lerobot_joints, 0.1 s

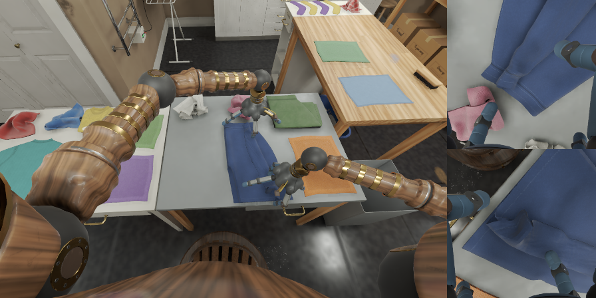R joints 74 67 -124 129 59 -68 55, 418 -197 858, -3 26 -97, 99 13 0, 120, tips 0 -70 179, 145 0 158, 0 69 179, -146 0 158. L joints 5 76 -101 64 82 -74 69, 747 -89 899, 0 1 -100, -99 -14 0, 123, tips 0 72 179, 146 0 157, 0 -71 179, -146 0 157. Torso joints 442. Base. Head 5 58. Camera 106 3 1672, 52 5 -85, 9 -100 0
{"right_j1.pos": 74.3, "right_j2.pos": 67.5, "right_j3.pos": -124.3, "right_j4.pos": 128.9, "right_j5.pos": 58.9, "right_j6.pos": -67.7, "right_j7.pos": 55.4, "right_grip.pos": 61, "right_thumb_x.pos": 0.0, "right_thumb_y.pos": -69.8, "right_thumb_z.pos": 178.9, "right_index_x.pos": 145.3, "right_index_y.pos": 0.0, "right_index_z.pos": 157.7, "right_middle_x.pos": 0.1, "right_middle_y.pos": 69.3, "right_middle_z.pos": 178.6, "right_ring_x.pos": -145.8, "right_ring_y.pos": 0.0, "right_ring_z.pos": 157.8, "left_j1.pos": 4.9, "left_j2.pos": 76.2, "left_j3.pos": -101.3, "left_j4.pos": 63.6, "left_j5.pos": 81.8, "left_j6.pos": -73.9, "left_j7.pos": 69.0, "left_grip.pos": 63, "left_thumb_x.pos": 0.0, "left_thumb_y.pos": 71.8, "left_thumb_z.pos": 179.1, "left_index_x.pos": 146.2, "left_index_y.pos": 0.0, "left_index_z.pos": 157.5, "left_middle_x.pos": -0.1, "left_middle_y.pos": -71.2, "left_middle_z.pos": 179.1, "left_ring_x.pos": -145.8, "left_ring_y.pos": 0.0, "left_ring_z.pos": 157.2, "t1.pos": 442.3, "forward.pos": 0.0, "left.pos": 0.0, "turn_left.pos": 0.0, "pan.pos": 5.0, "tilt.pos": 58.0}

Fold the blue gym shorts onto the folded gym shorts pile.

{"right_j1.pos": 74.1, "right_j2.pos": 67.6, "right_j3.pos": -124.3, "right_j4.pos": 128.8, "right_j5.pos": 59.2, "right_j6.pos": -67.6, "right_j7.pos": 54.8, "right_grip.pos": 61, "right_thumb_x.pos": 0.0, "right_thumb_y.pos": -69.7, "right_thumb_z.pos": 179.1, "right_index_x.pos": 145.6, "right_index_y.pos": 0.0, "right_index_z.pos": 157.4, "right_middle_x.pos": 0.1, "right_middle_y.pos": 70.3, "right_middle_z.pos": 178.3, "right_ring_x.pos": -145.6, "right_ring_y.pos": 0.0, "right_ring_z.pos": 157.0, "left_j1.pos": 5.8, "left_j2.pos": 75.9, "left_j3.pos": -101.4, "left_j4.pos": 64.6, "left_j5.pos": 81.5, "left_j6.pos": -73.5, "left_j7.pos": 69.7, "left_grip.pos": 64, "left_thumb_x.pos": 0.0, "left_thumb_y.pos": 72.4, "left_thumb_z.pos": 179.0, "left_index_x.pos": 146.2, "left_index_y.pos": 0.0, "left_index_z.pos": 157.6, "left_middle_x.pos": -0.2, "left_middle_y.pos": -72.3, "left_middle_z.pos": 179.0, "left_ring_x.pos": -145.9, "left_ring_y.pos": 0.0, "left_ring_z.pos": 157.1, "t1.pos": 442.3, "forward.pos": -0.1, "left.pos": -0.1, "turn_left.pos": 0.0, "pan.pos": 4.9, "tilt.pos": 58.0}
